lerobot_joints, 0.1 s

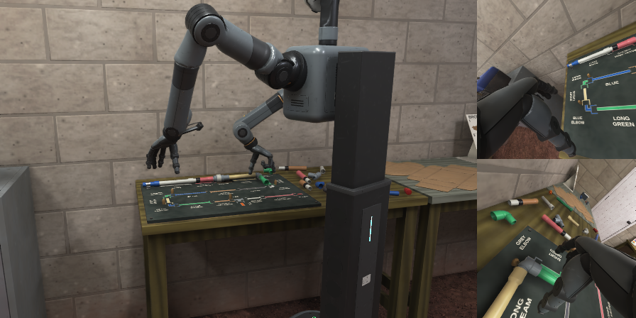R joints 74 20 -103 62 -92 93 -4, 457 -78 64, 0 0 -100, -45 -89 0, 69, tips 17 -11 122, 29 104 124, 6 44 80, -13 40 66. L joints 21 120 -79 121 -31 -12 138, 385 452 180, 0 1 -100, -99 -13 0, 96, tips 17 13 122, 29 -106 123, 6 -107 125, -18 -107 121. Torso joints 782. Base. Camera -882 1126 543, 76 -60 -23, -62 -78 0
{"right_j1.pos": 74.0, "right_j2.pos": 20.1, "right_j3.pos": -103.0, "right_j4.pos": 61.9, "right_j5.pos": -91.8, "right_j6.pos": 92.7, "right_j7.pos": -4.2, "right_grip.pos": 72, "right_thumb_x.pos": 16.5, "right_thumb_y.pos": -11.4, "right_thumb_z.pos": 122.0, "right_index_x.pos": 28.9, "right_index_y.pos": 104.1, "right_index_z.pos": 123.6, "right_middle_x.pos": 5.6, "right_middle_y.pos": 44.5, "right_middle_z.pos": 80.2, "right_ring_x.pos": -13.1, "right_ring_y.pos": 39.9, "right_ring_z.pos": 66.2, "left_j1.pos": 20.6, "left_j2.pos": 120.2, "left_j3.pos": -78.8, "left_j4.pos": 121.5, "left_j5.pos": -31.0, "left_j6.pos": -11.7, "left_j7.pos": 138.4, "left_grip.pos": 100, "left_thumb_x.pos": 16.9, "left_thumb_y.pos": 12.7, "left_thumb_z.pos": 122.0, "left_index_x.pos": 29.1, "left_index_y.pos": -106.0, "left_index_z.pos": 123.5, "left_middle_x.pos": 5.6, "left_middle_y.pos": -106.9, "left_middle_z.pos": 124.6, "left_ring_x.pos": -18.0, "left_ring_y.pos": -107.0, "left_ring_z.pos": 121.0, "t1.pos": 782.0, "forward.pos": 0.0, "left.pos": 0.0, "turn_left.pos": 0.0}

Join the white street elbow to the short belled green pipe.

{"right_j1.pos": 74.0, "right_j2.pos": 20.1, "right_j3.pos": -103.0, "right_j4.pos": 61.8, "right_j5.pos": -91.8, "right_j6.pos": 92.7, "right_j7.pos": -4.3, "right_grip.pos": 74, "right_thumb_x.pos": 16.3, "right_thumb_y.pos": -12.5, "right_thumb_z.pos": 121.5, "right_index_x.pos": 28.7, "right_index_y.pos": 104.9, "right_index_z.pos": 123.3, "right_middle_x.pos": 5.6, "right_middle_y.pos": 43.5, "right_middle_z.pos": 75.6, "right_ring_x.pos": -13.3, "right_ring_y.pos": 40.2, "right_ring_z.pos": 65.9, "left_j1.pos": 20.6, "left_j2.pos": 120.2, "left_j3.pos": -78.7, "left_j4.pos": 121.5, "left_j5.pos": -30.9, "left_j6.pos": -11.7, "left_j7.pos": 138.3, "left_grip.pos": 100, "left_thumb_x.pos": 16.9, "left_thumb_y.pos": 12.7, "left_thumb_z.pos": 122.0, "left_index_x.pos": 29.1, "left_index_y.pos": -106.0, "left_index_z.pos": 123.5, "left_middle_x.pos": 5.6, "left_middle_y.pos": -106.9, "left_middle_z.pos": 124.6, "left_ring_x.pos": -18.0, "left_ring_y.pos": -107.0, "left_ring_z.pos": 121.0, "t1.pos": 782.0, "forward.pos": -0.2, "left.pos": 0.0, "turn_left.pos": 0.0}
